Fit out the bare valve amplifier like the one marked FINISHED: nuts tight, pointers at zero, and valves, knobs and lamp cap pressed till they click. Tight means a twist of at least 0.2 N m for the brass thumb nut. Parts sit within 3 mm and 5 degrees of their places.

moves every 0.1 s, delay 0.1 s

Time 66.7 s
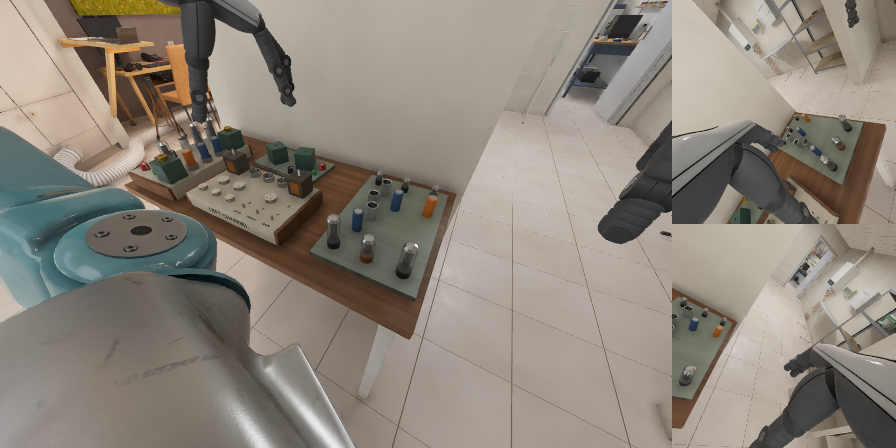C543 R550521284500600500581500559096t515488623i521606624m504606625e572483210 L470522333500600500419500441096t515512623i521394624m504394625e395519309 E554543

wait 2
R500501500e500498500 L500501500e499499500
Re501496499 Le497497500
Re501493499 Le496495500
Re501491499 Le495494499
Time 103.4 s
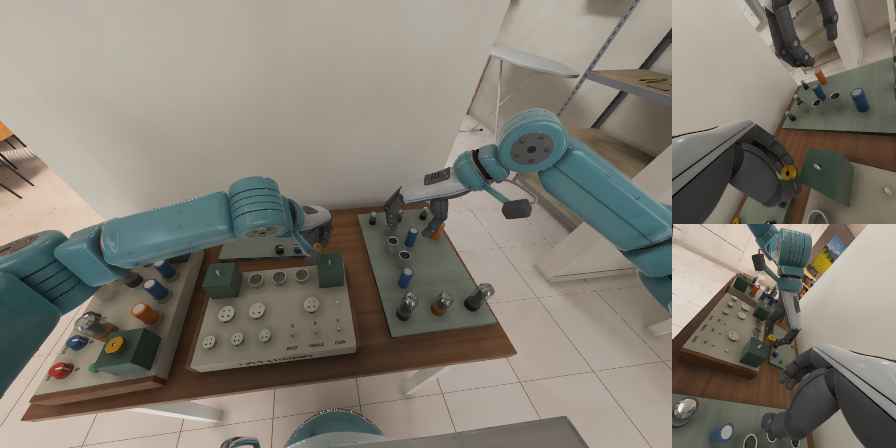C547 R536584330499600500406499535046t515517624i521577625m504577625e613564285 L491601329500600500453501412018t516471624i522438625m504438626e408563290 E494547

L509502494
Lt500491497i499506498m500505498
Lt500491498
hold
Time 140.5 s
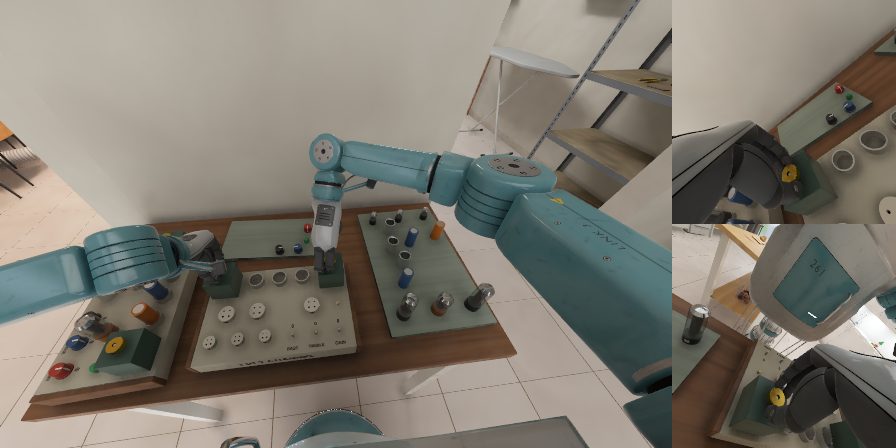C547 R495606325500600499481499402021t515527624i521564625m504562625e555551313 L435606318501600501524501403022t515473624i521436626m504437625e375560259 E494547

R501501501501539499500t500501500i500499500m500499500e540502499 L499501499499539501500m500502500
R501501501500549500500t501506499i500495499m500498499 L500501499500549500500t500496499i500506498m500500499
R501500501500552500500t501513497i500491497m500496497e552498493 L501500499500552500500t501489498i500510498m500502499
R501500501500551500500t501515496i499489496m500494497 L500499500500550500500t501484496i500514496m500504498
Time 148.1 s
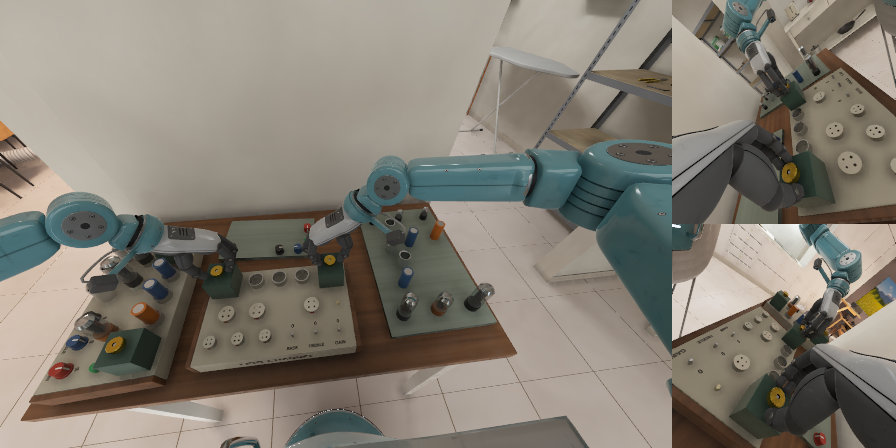C547 R496606326501600501402501478032t515523624i521570625m504571625e584547310 L434606319500600500421500438032t515477624i521430626m504430626e369551250 E494547

R500500500500458500500 L501500499500458500500e499507493
R499500500500455500500t500504500i500495500m500495500 L500500500500455499500t500495500i500506500m501506500e503516499
R499500500500451500500 L500499501500452499500
R499501500500449500500t500504500m500495500 L500499501501449500500i500506500m500506500
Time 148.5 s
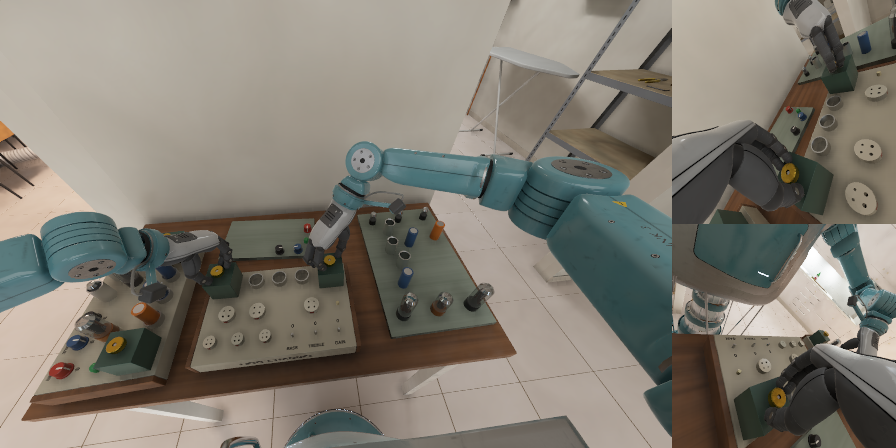C547 R495606326500600500429500430028t515525624i521568625m504569625e574550312 L435606318500600499465499406028t515475624i521432626m504432626e369554249 E494547

R500501500500449500500t500504500i500495500m500495500 L500499501501448500500t500496500i500506500m500506500
R500500500501462499500t500499500i500495500m500495500 L499499501501461500500t500496500i500501499m500506499
R500500500501486499500i500495500m500495500 L499500500500486501500t500501500m500503499
R500500500501513499500i500501500m500495500e512497501 L500501500499512501500t501494499i499505499
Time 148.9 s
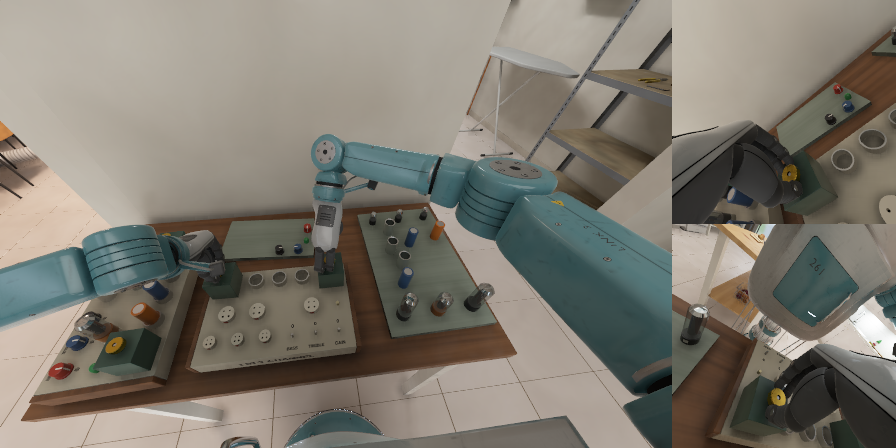C547 R495606325499600499482499402022t515526624i521564626m504562625e556551313 L435606318501600501525501403021t515473625i522436626m504438626e375562258 E494547

R501500501501535499500m500495500 L500501500499534501500t501488497i499509498m500502499
R501500501501547499500t500501500i500498499m500499499 L500500500500547500500
R501501501500550500500t501507499i500493498m500498498e550499494 L500500499500550500500t501488497i500509497m500502499
R501500501500549500500t501513497i499489497m501496497 L500500499500549500500t501487496i499511497m500503499e491482487
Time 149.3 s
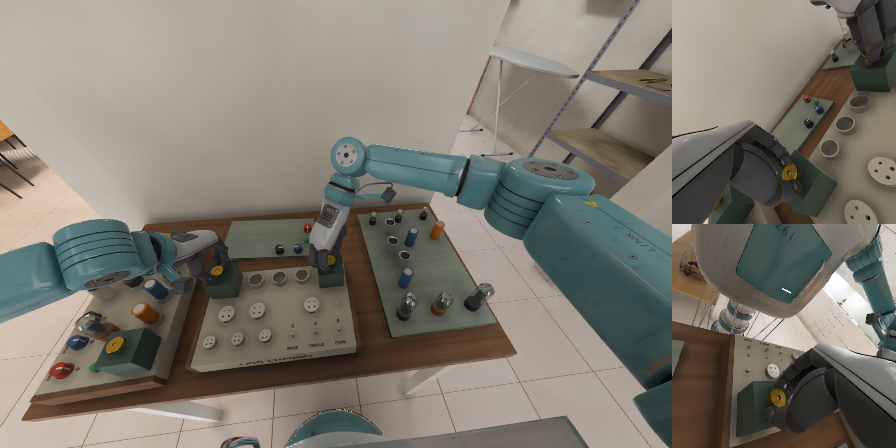C547 R495606325501600500430501428020t515526624i521563625m504561626e571551312 L435606319499600500466500406019t515471624i521436626m504439625e370556250 E494547

R501500502500547500500t501516496i499488497m501494498 L500500500500547499500t501486495i499513496m500504498
R501500501500546501500 L500500500500544499500t501486496
R501499501501543501500t501513497m500493498 L500500500500541500500
R501499501501540501500m500493497 L500500500500540500500
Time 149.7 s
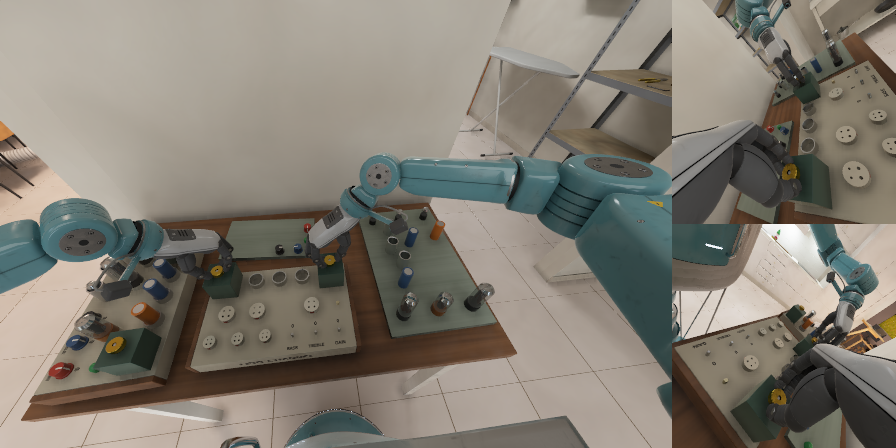C547 R495606325501600500402501478018t515529624i521562626m504561626e583548310 L435606319500600500421500439018t515470624i521436626m504439625e369552249 E494547

R501500501500539501500 L500500500500539500500
R502500500500539500500 L500500500500539500500
R502500500500540500500 L500500500500540501500e515504528
R501500500500544500500 L500500500500544501500
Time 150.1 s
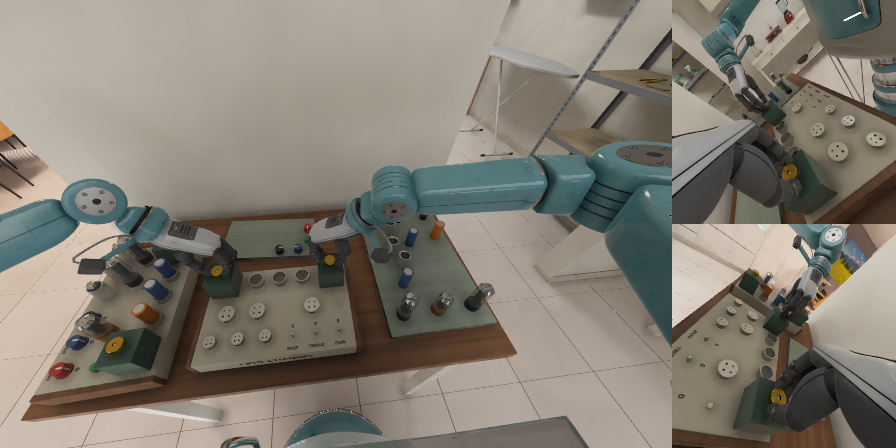C547 R495606325501600500406501533018t515529624i522562626m504561626e588544308 L435606318501600500400501491018t515470624i521436626m504439625e373555257 E494547

R501500500501549500500 L500500500500548501500
R501500500501551500500 L500500500500550501500e528501537
R501500499501552501500 L499500500500551501500e529494536
R501500499501552500500 L499500500500551501500
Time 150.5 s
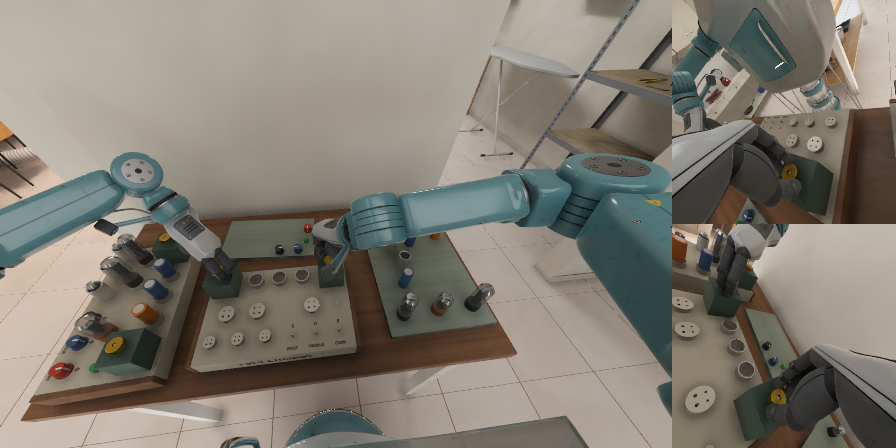C547 R495606326501600499449501586018t515529624i522562626m504561626e583548310 L435606318501600500418500557018t515471624i521436626m504439625e383556272 E494547

R501500499501551500500t501511497i499490497m500494498 L500500500500550501500t501490497i500510497m501502499e529493528
R501500499501532500500t500505499i500496499m500498499 L500500500500531501500t500496499i500504499m500501500
R501500499501507500500t500499500i500501500m500501500 L499500500500506500500t500501500i500499500m500499500
R501500499500480499500t500499500i500501500m500501500 L499500500501483500500
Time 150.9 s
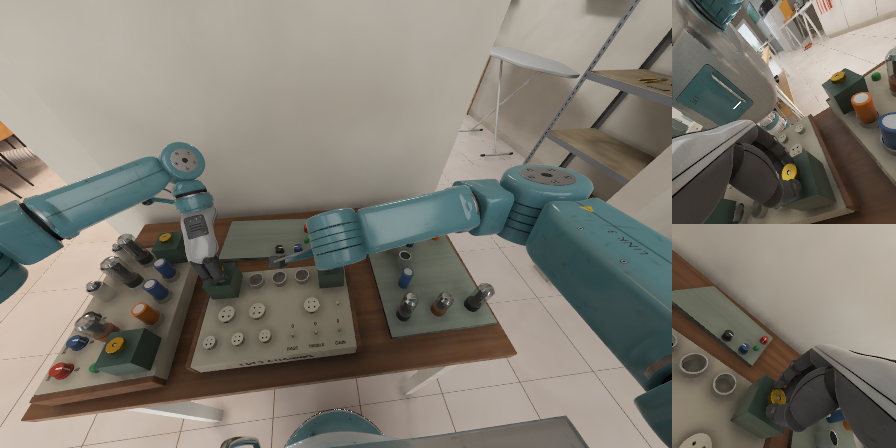C547 R495606326500600500501500600019t515528624i522563626m504561626e568554312 L435606318500600500460500591019t515471624i521436626m504438625e393554283 E494547

R500500499500461499500t500498500i500502500m500502500 L500500500501468500500t500502500i500498500m500498500e480499483
R500500499500451500500t500498500i500502500m500502500 L500501500500460500500t501502500i500498500m500498500
R500500500500448501500t500496500i500504500m500505500 L500500500500458500500t501504500i500495500m500495500
R500500499500447501500t500495500i499507499m500509499e533484491 L500500500500458499500t500504500i499494499m500494500
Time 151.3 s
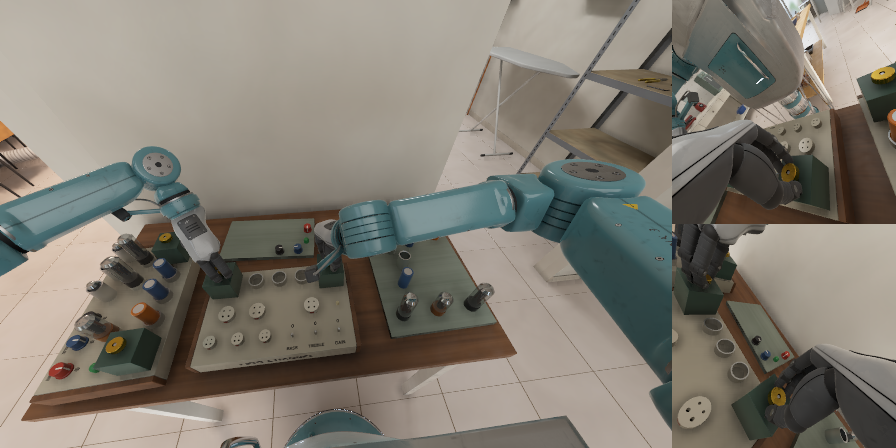C547 R495606325501600500441501581025t516526624i522567626m504564626e583550310 L435606319500600500419499558025t515474624i521432626m503435625e384554274 E494547

R500499499500448501500t500497500i499506499m500507500 L500500500500458499500t500503500
R500499500499452501500e510476498 L500500500500462499500i500499500e479495471
R500499501499458501500i500501500 L500499500500466499500
R500499502500461501500i500499500 L500499500500469499500m501499500
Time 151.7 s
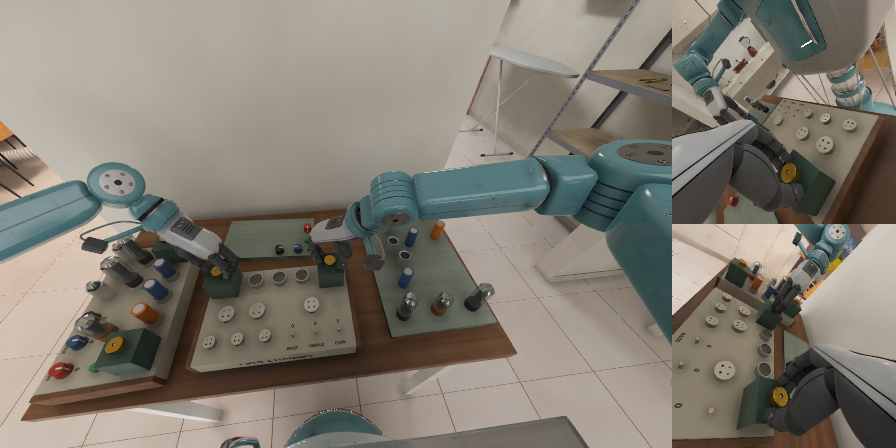C547 R496606325502600500403502525034t515523624i521572625m504571626e588541309 L435606319500600500400500507032t515477624i521429626m503430625e375553263 E494547

R499499501500461501500i500498500 L500500499500469499500
R499499501500461501500 L500500500501469500500
R499500500500458501500 L500500500500467500500
R500500499500453500500 L500500499500463499500
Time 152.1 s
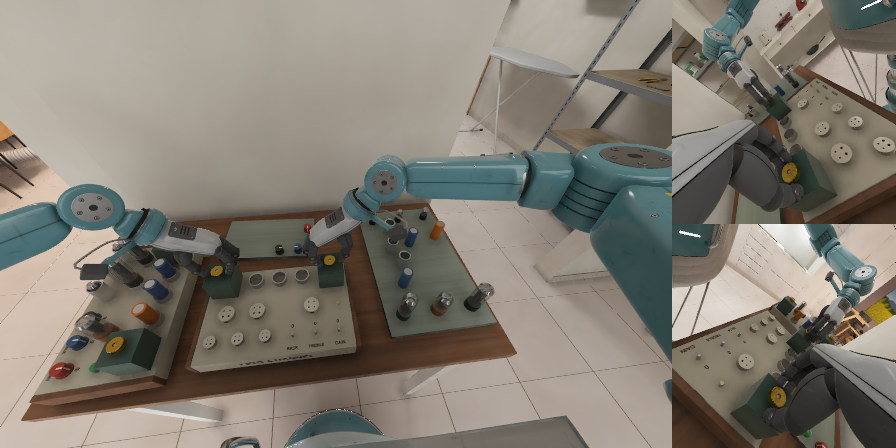C547 R496606326501600500403501476033t515522624i521571625m504571626e585545310 L435606319499600500405500468032t515477624i521429626m504429625e372552256 E494547

R500500499500449500500t500505500i500495500m500494499 L500500499500460499500t500496500i500506500m500505500
R499500500500448500500 L500500499500459499500
R499500500500449500500i500495500m500494500 L501500500500459500500i500507499m500505500
R500501500500449499500t500504500i500495500m500495500e447496504 L500500501500459500500t500497500i500502499m500505500
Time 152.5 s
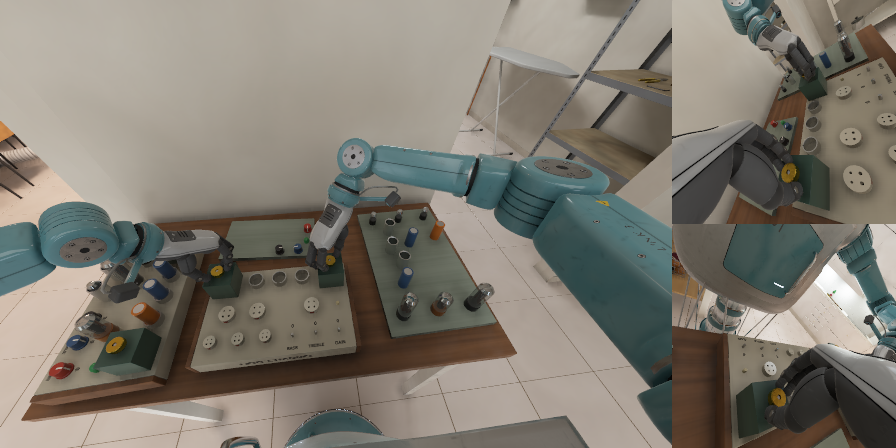C547 R495606325499600500451499413024t516527624i521566625m504565625e564551313 L435606318500600499444499417024t515473624i521434626m504434625e369551249 E494547

R500500500501462499500t499504500i500495500m500495500 L500499501501469499500t500497500m500505500e502502505
R500500500501486499500t499499500i500495500m500495500 L499499501501489499500t500497500m500505500
R500500501501512499500i500500499m500495500 L500499500500511500500t500501500i500499500m500505500
R501501501501534499500t500502500i500498500m501500500 L500500500500529501500t500497499i500502499m500501499
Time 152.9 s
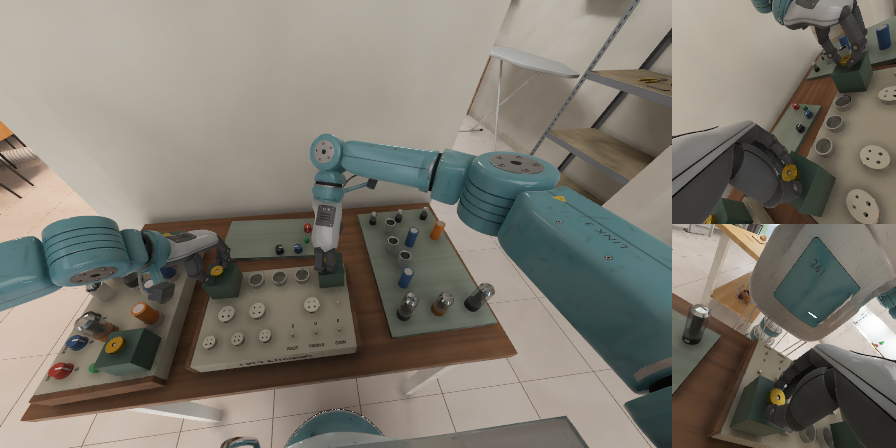C547 R495606325500600500474500404021t515526625i521563626m504561626e557550314 L435606318500600500460500408021t515472624i521434625m504438626e369550250 E494547

R501500501501547499500t501509498i500495499m500499499e548501497 L500500500500538500500t501492498i500506499m500502498
R501500501500552500500t501515497i500490498m500497498 L500500500500541500500t501488497i499507498m500503498
R501500501500553501500t502517495i499488496m500494497e549494492 L501500500500541500500t501488497i499508498m500504498
R501500501500552501500i499488496 L501500500500542500500t501488497i499509498
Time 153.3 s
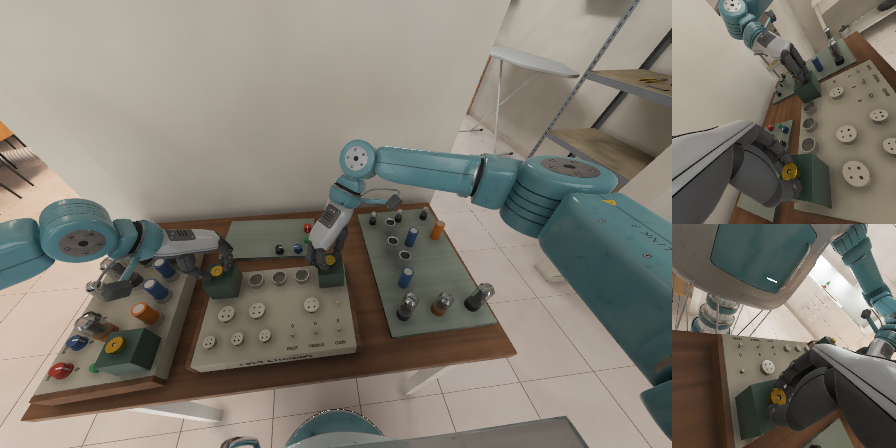C547 R495606325501600500418501443018t514529624i522563626m504561625e576549312 L434606319500600500417500444018t515470624i521435625m504439625e369549251 E494547

R501500501501549501500i499488496m501493498 L501500500500539500500t501487496m500504498
R501499501500544501500i499487496 L501500499500535500500i500510497
R501499500500540501500 L500500499500532500500
R501500500500539500500 L500500499500531500500
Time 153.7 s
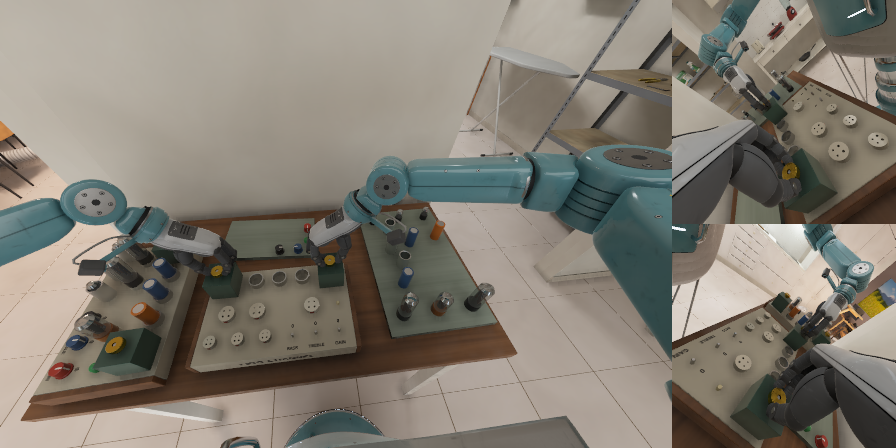C547 R495606325501600500400501504017t515529624i522563626m504561626e587543309 L435606319501600500400501492017t515470624i521435625m504439625e373552260 E494547

R501500499500539500500 L500500499500531500500
R501500499500540500500 L500500499500532501500t501492498i500506498m501502499
R501500499501544500500 L500500499500535501500t501491498i500507498m501503499e519500527
R501500499501549500500 L500500499500538501500t501489497i499508498
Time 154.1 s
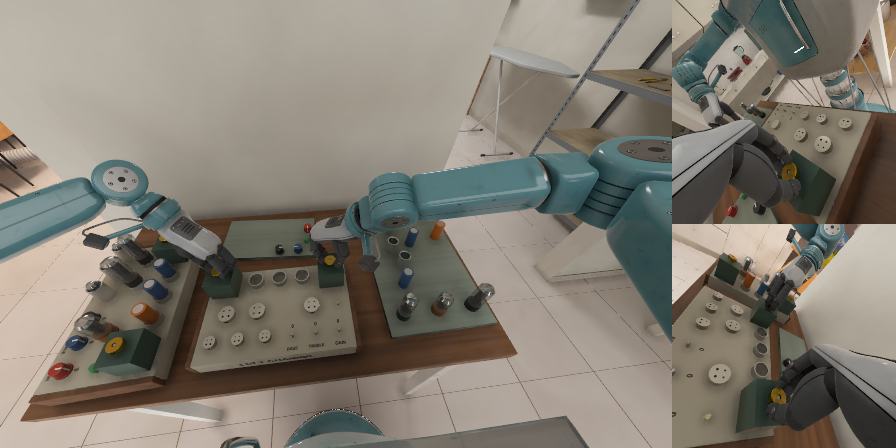C547 R495606325501600499414501552017t515530624i522563626m504561626e588542308 L435606318501600500405501533018t515470624i521435625m504439625e378553267 E494547

R501500500501552501500 L500499499500540501500t502487497i499509498m500504499
R500500500501552501500 L500500499500541501500
R500500499501552500500 L499500499500542501500t502487496e525496524
R500500499501547499500 L499500500500538501500
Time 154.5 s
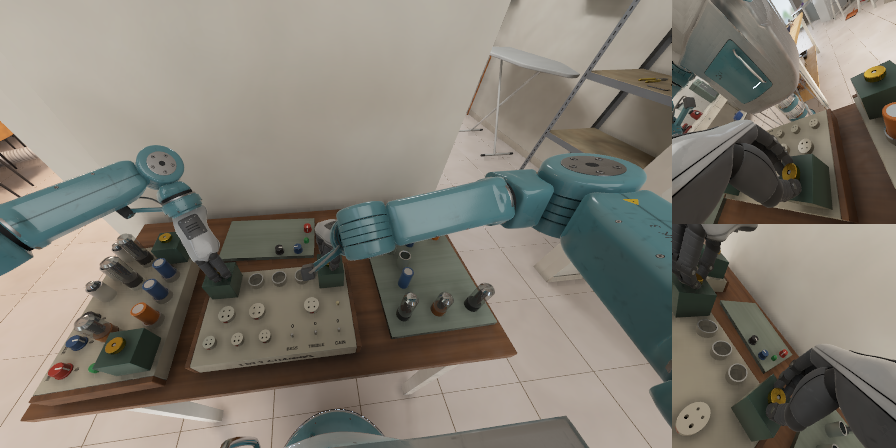C547 R495606326500600499471500596017t516529624i522562626m504560626e578549311 L435606318501600500439501579018t515471624i521436625m504439625e388554278 E494547

R500499499501529499500 L499500500500523501500
hold
Rt500514496i499489496m500495497
R500500499500500500500t501515496i499488496
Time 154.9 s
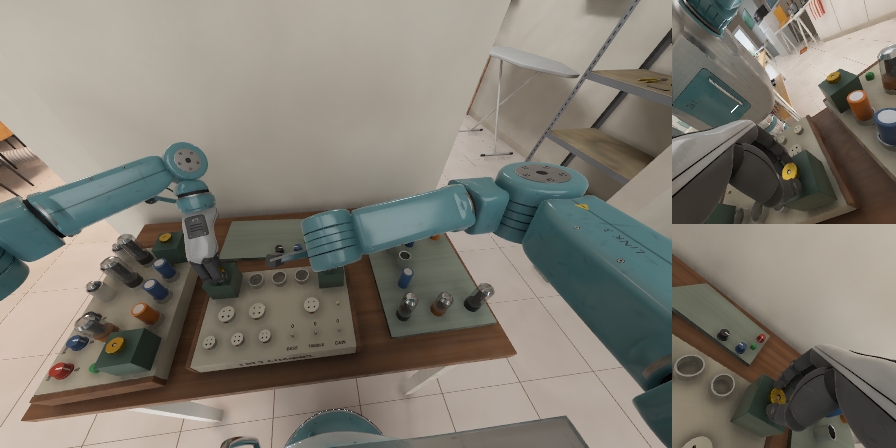C547 R495606326500600500506500600017t515529624i522562626m504560625e566553313 L435606319501600499464501593018t515470624i521435625m504439625e394553284 E494547

Rt501516496i499487496
Rm500494498 L500500500500500500500
R500499499
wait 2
Lt499487496i500510497m501502499
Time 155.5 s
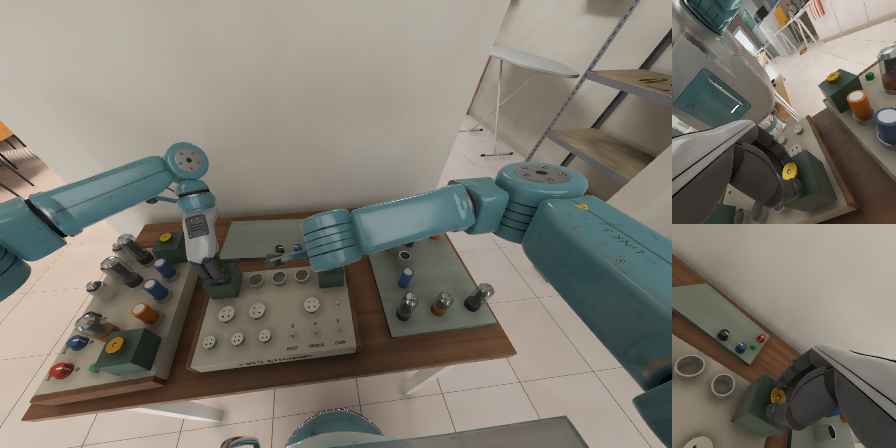C547 R495606326500600500506500600017t515529624i522563626m504561626e566553313 L435606319501600499464501593017t516470624i521435625m504440625e394553284 E494547

R500500499500498500500t500509498i499493498m500497499 L500500499501498501500t500493498i500505498m500501499
R500500500500494500500t500501500i500499500m500499500 L500500499501493501500t500499500i500501500m500501500
R500500500500483500500t500499500i500501500m500501500 L499500499501483500500t500501500i500499500m500499500
R500500500500466500500t500499500i500502500m500502500 L499500499500467500500t500501500i500498500m500498500
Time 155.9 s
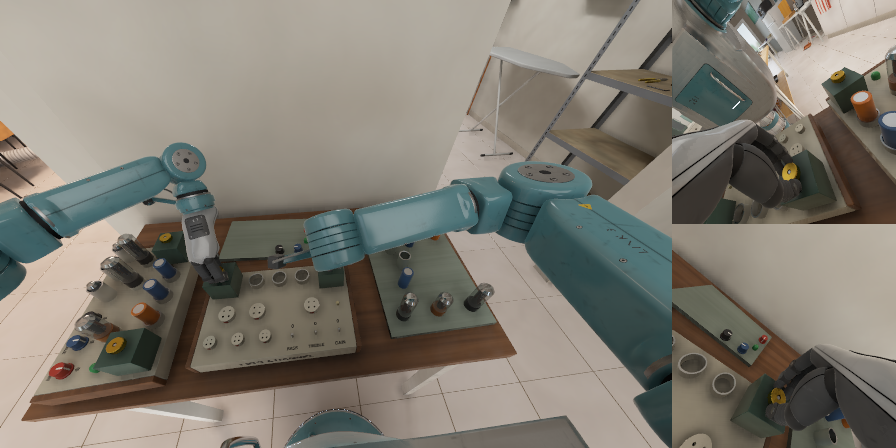C547 R495606326500600500500500600019t516528625i522563626m503561626e567553313 L435606319500600500457500590019t515471624i521435625m504439625e393553283 E494547

R500500500500454500500t500498500i500502500m500503500e542488493 L500500500500454500500t501501500i500497500m500498500
R501500500500449500500t500498500i500502500m500503500 L500500500500449500500t501502500i500497500m500497500
R500500499499448501500t500493499i500508499m500509499 L500499500500448499500t501505500i500496500m500492500e469497464
R500500499499448501500t500495499i499506499m500507499e525481493 L500500500500448499500t500505500m500493500
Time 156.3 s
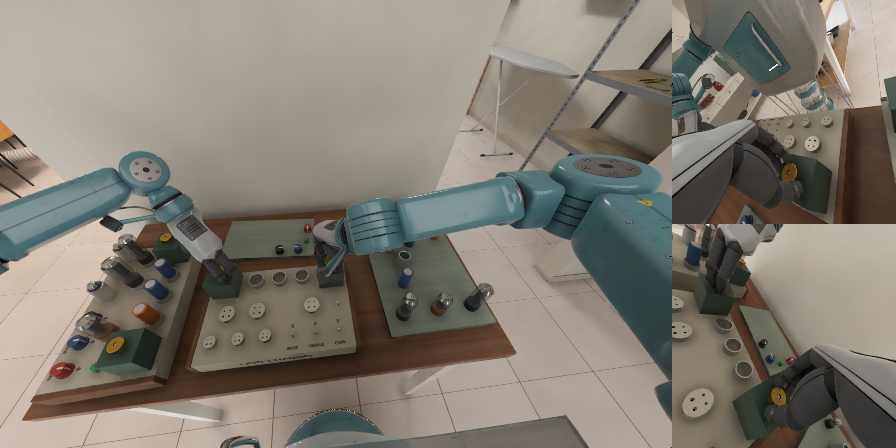C547 R496607326501600500439501579024t516526625i522566626m503564626e581549310 L435607319499600500411499546025t515474624i521432625m504436625e383554274 E494547

R500500500499451501500t499498500e513475497 L500500500500451499500t500503500
R500499502500457501500m501502500 L500500500500457499500
R500499502500462501500 L500499500501461499500
R500499502500463500500t500501500i500499500 L500499500501462499500
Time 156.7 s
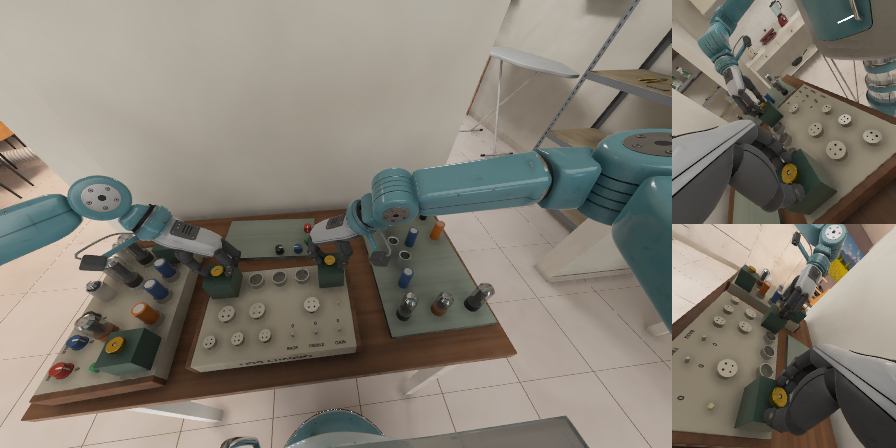C547 R496606325501600500402501518034t515523625i521572625m504571625e588540309 L435606319499600500403499474033t516477624i521429625m504430625e372551257 E494547

R499499501500462500500e491526502 L500500499501462499500
R499500500499460501500 L500500500500461499500
R500501499499459501500 L501499500500460499500
R500500500500458500500t500501500 L501500499500458500500e499510493
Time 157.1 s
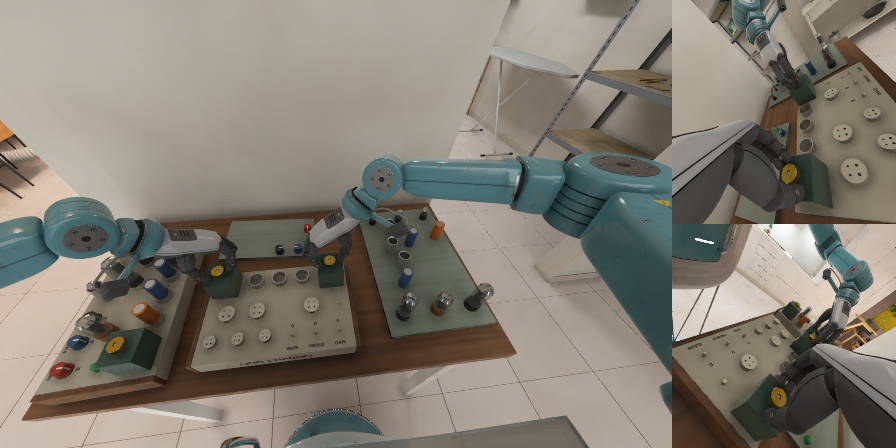C547 R495606326500600500405500469033t515523624i521571625m504571625e584548310 L435606319500600500427500432033t515477624i521429625m504430625e369550251 E494547

R500500500501455500500t500505500i500495500m500496500 L500500500500455500500t500496500i500504500m500505500
R499500500501451500500 L500500501500451499500
R500500500500449499500t500505500i500495500m500495500 L500499502501449499500t500496500i500504500m500505500
R500500500500449499500t500505500i500495500m500495500e447495504 L500499501501448500500t499496500i500504500m500505500
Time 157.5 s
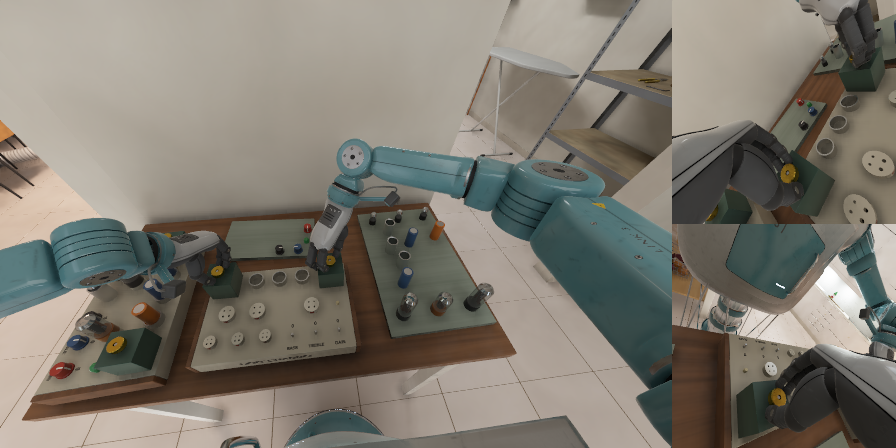C547 R495606326500600500453500412024t515527625i521566625m504567625e564552313 L435607318501600499493500400025t516474624i521433625m504434625e371556254 E494547

R500500500501462499500t500500499i500495500m500495500 L499499501501461500500i500504500m500505500
R499500500501481499500t499500500i500495500m500495500 L500500500500481501500t500497500i500504500m500505500
Ri500499499m500495500 Lt500501500i500505500m500499500
Rm500495500 Lt501493499i500504499m500502499
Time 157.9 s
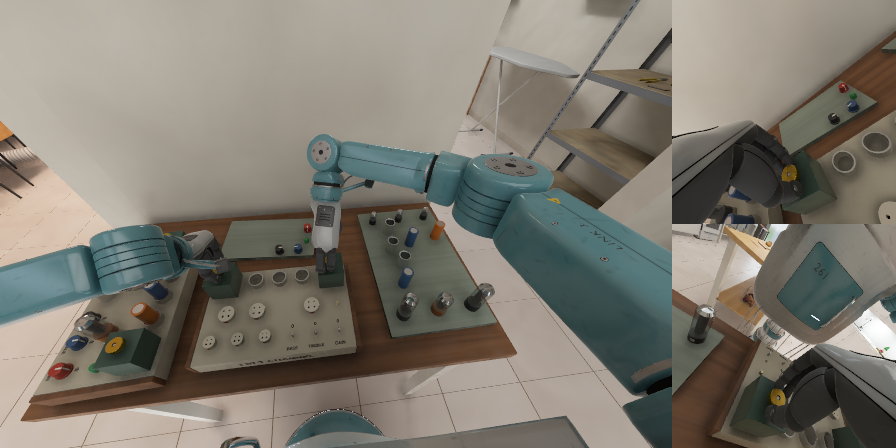C547 R495606325500600499486499401021t515526625i521563626m504562625e554550313 L435606318500600501529500404021t515472624i521436626m504438626e376560261 E494547

Rt500502500i500498500m499500500 L500501500500500500500t502482495i499511496m501506497
Rt501514496i499490497m500497498 Lt503472490i499517493m501511496
Rt502522493i499484495m500494496 Lt502480493i499512495m501508497
Rt502522493i499484495m501493497 Lt502481494i499512496m500507497
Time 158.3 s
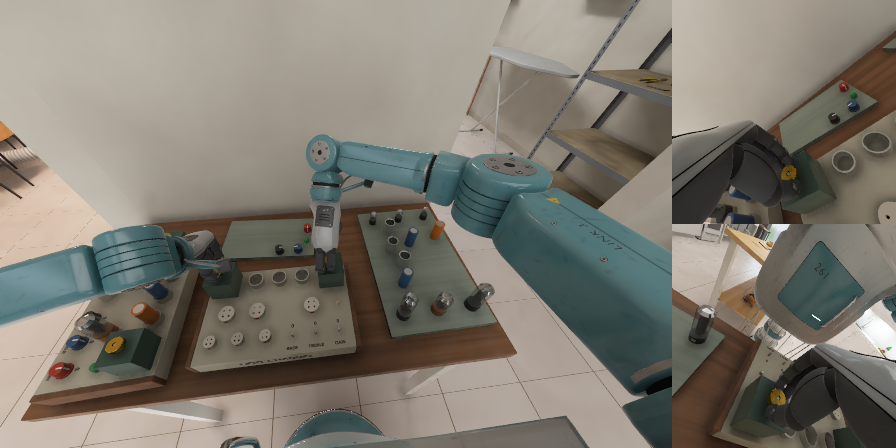C547 R495606325501600500486500401018t515528624i521563625m504561625e553550313 L435606319500600501529500404017t515470624i521438625m504438625e376561261 E494547

R500500501t502522493i499484495
R500500501500506500500t503522493m500493497 L500500500500505500500
R500500501500514500500i499483494m500492497 L500500500500513500500t503479493i499513495m501508497
R501500500500519500500t503525491i499481493m500491496 L499500500500519500500t503477492i499514495
R501500500500521500500t504528489i499479491m501491496 L500500500500521500500i499515495
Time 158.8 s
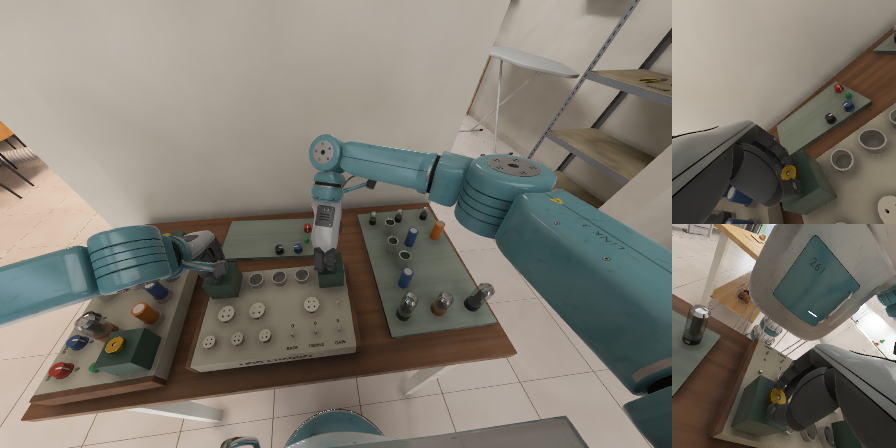C547 R495606325501600500477500403017t514529624i521563626m504560625e556551313 L435606319500600501520500402017t516470624i521437625m504439625e375560259 E494547

R501500501500521501500t505529489i499479491e523499499 L500500500500521500500t500476491
R500500501500521501500 L500500500500521500500i500516494m500507497
R501500501501521500500 L500500500500521500500
R501500500500521500500 L500500501500521500500
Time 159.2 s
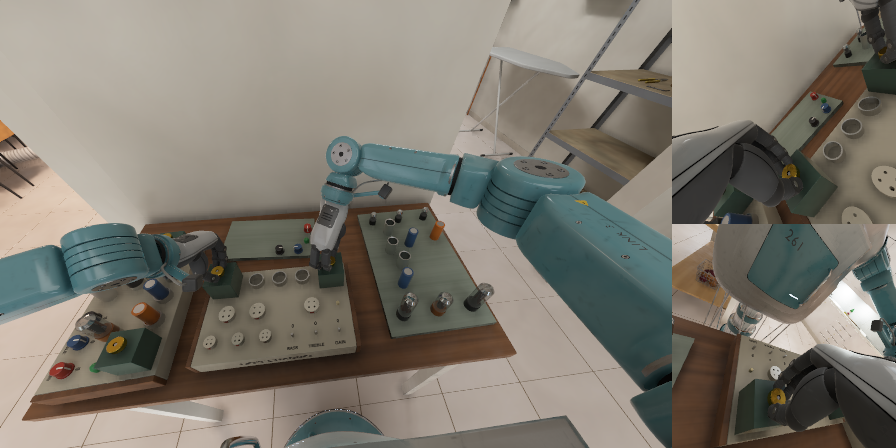C547 R495606326500600500446500416016t513529624i523562625m504560625e567551313 L435607319500600500486500401017t518470624i521437625m504439625e371556252 E494547

R501500500500522500500 L500500501500521500500t499474490i499518493m501508496
R501500500500522500500 L500500500500521500500
R501500500500521500500t508529489 L500500500500522500500t498474490
R501500501500521500500e519495497 L501500500500522500500t497474490
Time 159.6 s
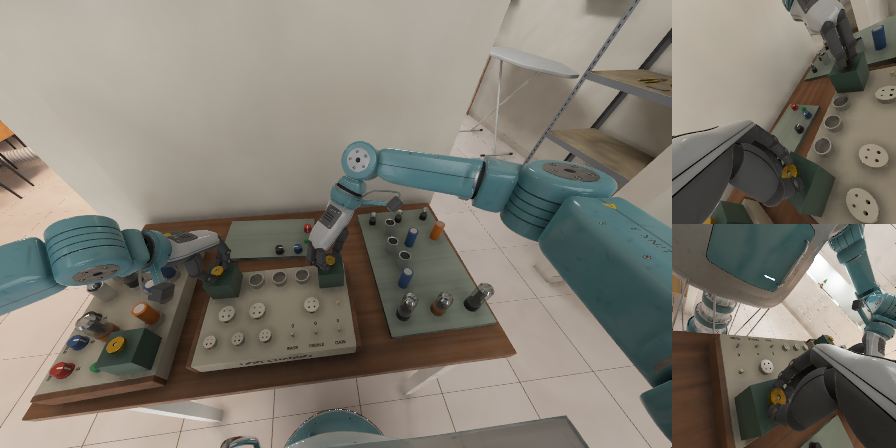C547 R495606326500600500425501434016t512529624i523561625m504560625e573552312 L435606319500600500461500408016t519470624i522437625m504440624e369554249 E494547

R501500500500521500500 L501500500500521500500
R501500500500521500500t509529488 L501500500500521500500
R501500500500518501500 L501500500500518500500
R501500500500512501500 L501500500500513500500t495474489
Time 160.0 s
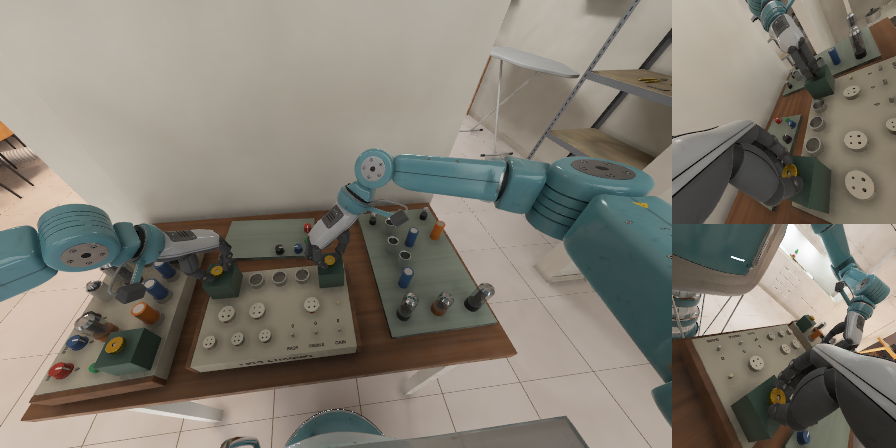C547 R495606325501600500409501459016t513529624i523562625m504560625e581550310 L435606318500600500435500424016t520470624i522437625m504440624e369552249 E494547

R501500499500508500500 L501500500500509500500
R500500500500498500500 L500500500500498500500t493474489m500506497
Rt507528489i497478491
hold
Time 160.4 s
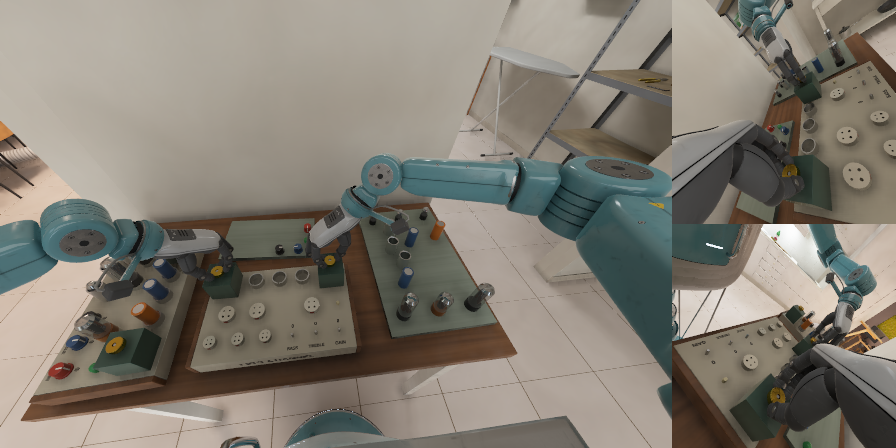C547 R495606326500600500406500467016t516530624i523562625m504559624e582550310 L435606318501600500429500429016t520469624i521437625m504440624e369552249 E494547

hold
Lt492474489
R500500499500502500500
R500500499500510500500
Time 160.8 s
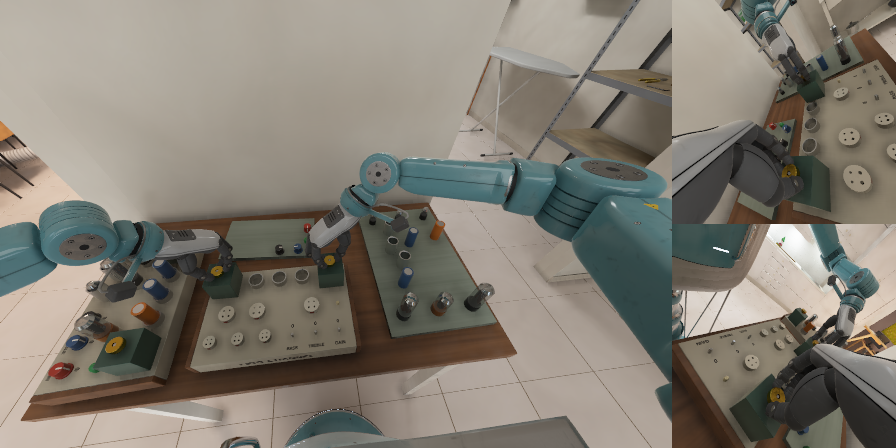C547 R495606326500600500406500466016t516530624i524562625m504559624e582550310 L435606318501600500430500429016t519470624i521437625m503440624e369552249 E494547

R500500499500517500500
R500500499500520500500
R500500499500521500500
R500500499500521500500e508488498 Lt491474489
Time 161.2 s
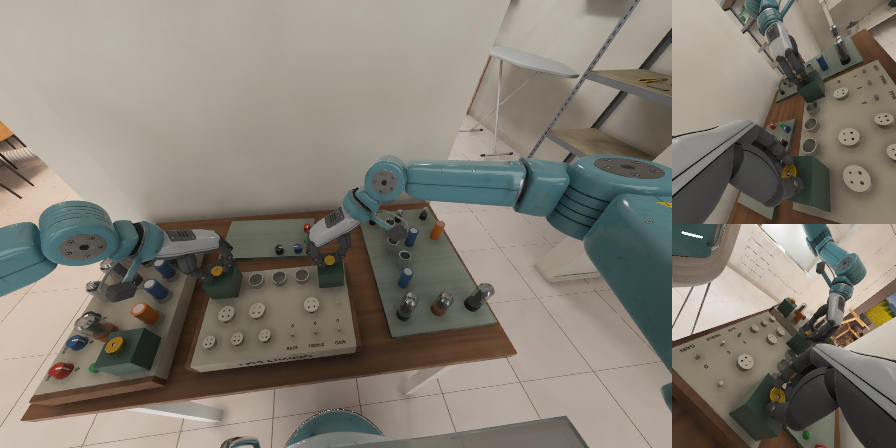C547 R495606326500600500401500486016t516530624i524562625m504559624e586548309 L435606318501600500430500429016t519470624i521437625m503440624e369552249 E494547

R500500499500521500500
R500500499500521500500
R500500499499521501500i495477491
R500500499499521501500
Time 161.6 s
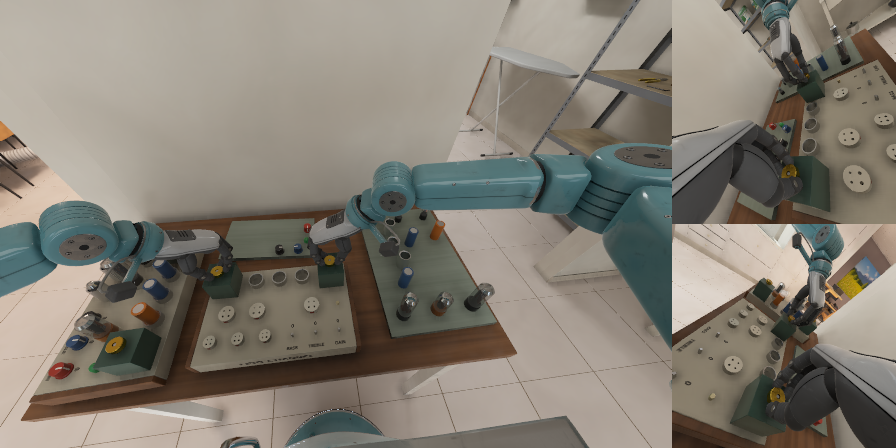C547 R495606326500600501401500516016t516530624i524562625m504559624e588544308 L435606318501600500430500429016t518470624i521437625m503440624e369552249 E494547

R500500499500521500500
R499500499500521500500i503478491m501494497 Lt490474489
R499500499500521500500
R499500498500521500500t500529489m501495498
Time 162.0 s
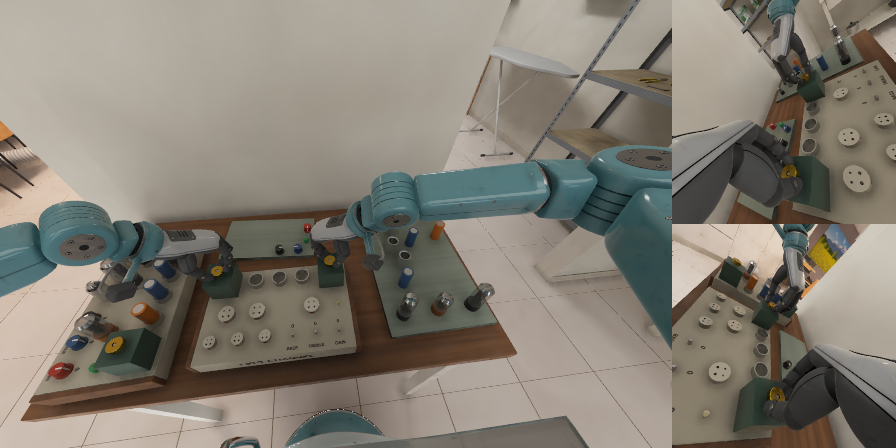C547 R495606326500600500411500545016t520529624i515563626m504558624e589545308 L435606318501600500430500429016t518470624i521437625m503440624e369552249 E494547

R499500498500521500500
R499500498500521500500t499528489
R499500498500522500500e488504504
R499500499500522500500
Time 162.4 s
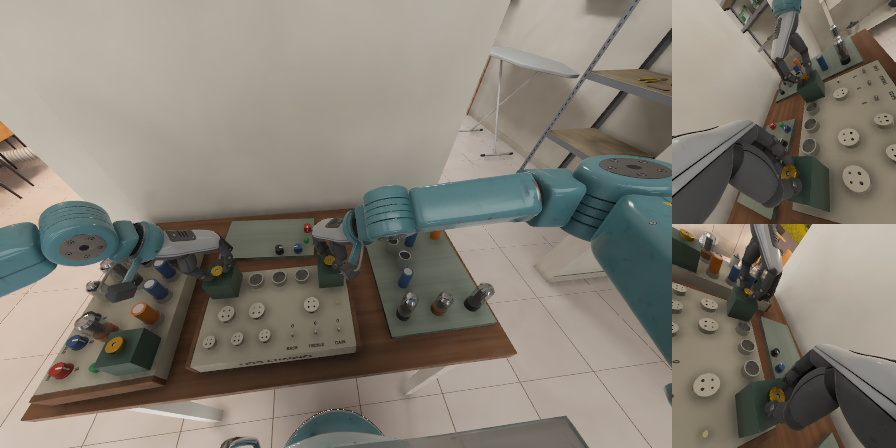C547 R496606326500600500428500569016t518530624i517563626m504558624e586548309 L435606318501600500430500429016t516470624i522437625m503439624e369552249 E494547

R499500499500521500500
R499500499500521500500
R499500499500521500500t501528489i503477491m500493497 Lt491474489m502508497
R499500500500521500500
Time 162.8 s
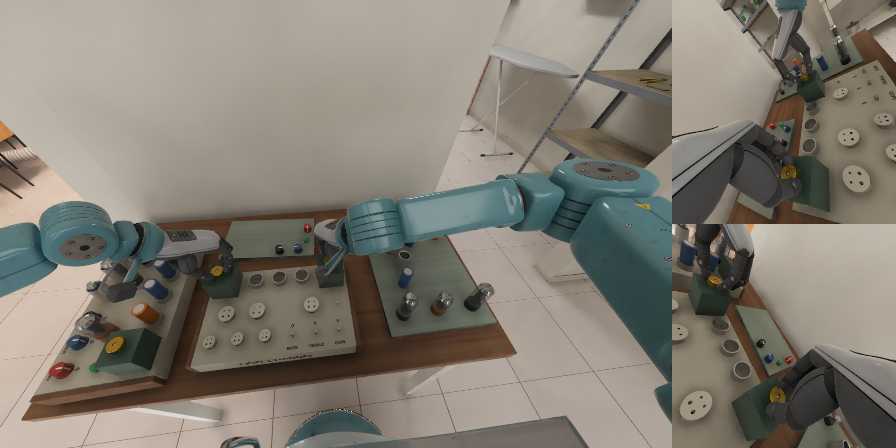C547 R496606326500600501456500590016t515530624i518563626m504559625e579551311 L435606318501600500430500429016t516470624i522437625m503439624e369552249 E494547

R499500500500521500500e481502505
R498500500500521500500
R498500500500521500500
R498499500500521500500t508527490i495479491
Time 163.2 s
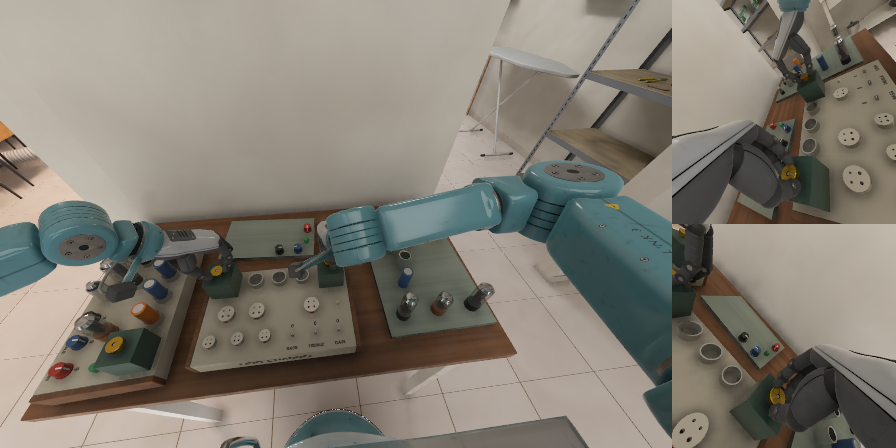C547 R496606326500600500481500598015t511530624i525561625m504559625e573552312 L435606318501600500430500429017t512470623i522437625m504439625e369552249 E494547

R499499499500519500500 Lt508480494i498520492m500508498
R499499499500512500500t512528489 Lt516488498i498517494m500507498
Lm500508497
R500499500500501500500 Lt514491498i499517493m500509496
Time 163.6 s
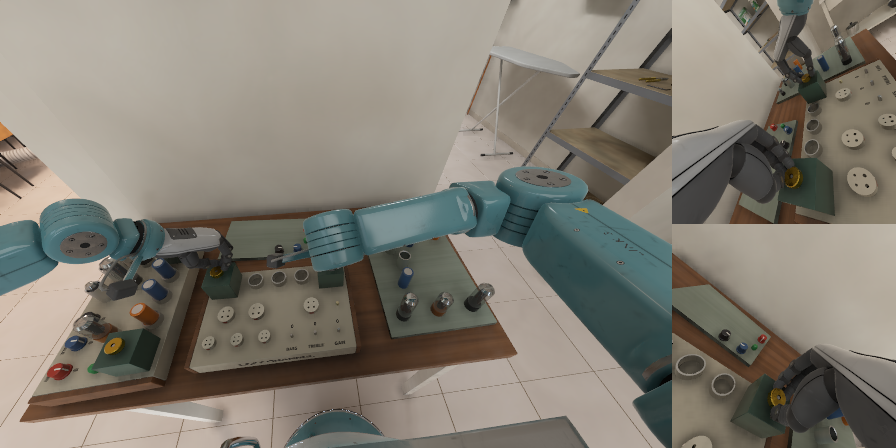C547 R495606325500600500506500600015t510530624i522561625m504559625e566555312 L435605319501600501429501429000t503450616i521442624m505443624e369552249 E494547

Lt513490497i499518493m500511496
Rt512529489 Li500519493
hold
R499499499 Lt513489496i500520492m500512495
